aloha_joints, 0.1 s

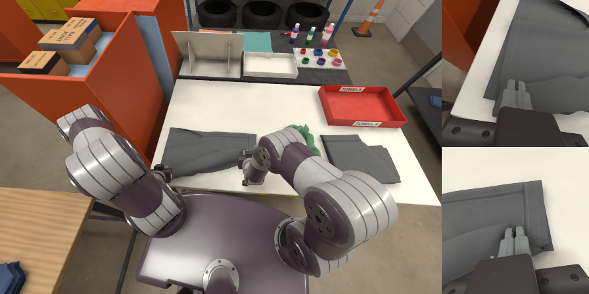R joints -33 17 86 76 21 -48 -1, 425 -24 42, 75 16 -65, 21 -98 0, 5. L joints 55 19 75 112 -28 -61 -19, 269 326 47, 62 16 -77, 26 -97 0, 4. Torso joints 750. Base. Head 12 60. Camera 6 15 809, 49 10 -87, 20 -98 0
[0.960, 0.327, 1.311, 1.950, -0.491, -1.072, -0.324, 0.04, -0.574, 0.296, 1.495, 1.323, 0.371, -0.844, -0.014, 0.05, 0.750, 0.000, 0.000, 0.000, 0.202, 1.049]

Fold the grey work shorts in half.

[0.976, 0.355, 1.324, 1.915, -0.509, -1.071, -0.351, 0.02, -0.586, 0.357, 1.444, 1.352, 0.384, -0.895, 0.005, 0.02, 0.751, 0.000, 0.000, 0.000, 0.200, 1.048]
